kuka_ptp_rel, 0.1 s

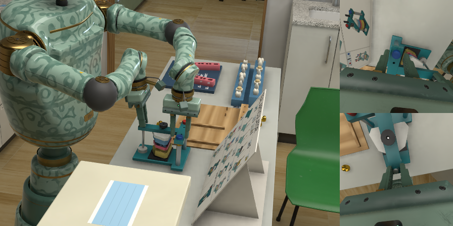R joints 90 15 -93 119 107 -108 128, 357 0 130, 17 3 -98, 20 -98 0, 19. L joints 95 4 -95 73 122 -101 22, 498 -27 135, 0 -1 -100, -98 -19 1, 34. Torso joints 361. Base. Camera 1062 -1510 974, -34 83 -44, 92 40 4

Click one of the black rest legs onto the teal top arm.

R: PTP_REL {A1 0.00, A2 -0.08, A3 0.00, A4 -0.10, A5 0.02, A6 -0.01, A7 -0.02}
L: PTP_REL {A1 0.97, A2 2.77, A3 0.53, A4 1.29, A5 1.21, A6 -1.16, A7 -0.99}
L: GRIP(29.5)
